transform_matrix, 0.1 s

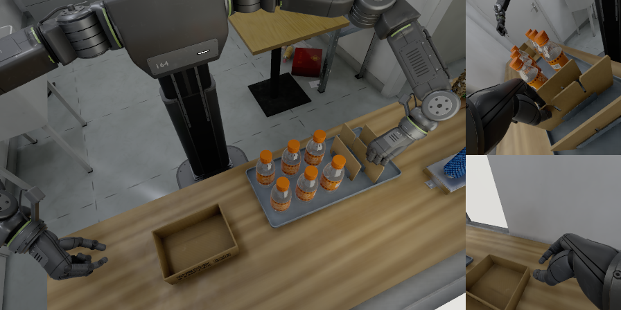R 535 -307 1080, -3 64 -77, 100 4 0, 6, tips 13 26 105, 13 52 105, 6 37 63, -8 34 56, -18 33 50. L 509 393 962, 0 0 -100, -1 100 0, 0, tips 13 -34 104, 14 -45 105, 6 -37 58, -8 -34 52, -17 -33 47. Base. Camera 766 -58 1610, -55 13 -83, 35 93 -9
right matrix: -0.029 0.999 -0.027 0.535 0.766 0.040 0.641 -0.307 0.642 -0.002 -0.767 1.080; gripper: 0.006; thumb: 0.013 0.026 0.105; index: 0.013 0.052 0.105; middle: 0.006 0.037 0.063; ring: -0.008 0.034 0.056; little: -0.018 0.033 0.050
left matrix: -1.000 -0.007 -0.002 0.509 -0.007 1.000 0.000 0.393 0.002 0.000 -1.000 0.962; gripper: 0.000; thumb: 0.013 -0.034 0.104; index: 0.014 -0.045 0.105; middle: 0.006 -0.037 0.058; ring: -0.008 -0.034 0.052; little: -0.017 -0.033 0.047
base: 0.000 0.000 0.000

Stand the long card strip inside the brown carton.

right matrix: -0.029 0.999 -0.027 0.534 0.766 0.040 0.642 -0.307 0.642 -0.002 -0.766 1.080; thumb: 0.012 0.026 0.104
left matrix: -1.000 -0.012 -0.002 0.509 -0.012 1.000 -0.001 0.393 0.002 -0.001 -1.000 1.001; thumb: 0.014 -0.041 0.102; index: 0.015 -0.039 0.103; middle: 0.006 -0.037 0.056; ring: -0.008 -0.034 0.051
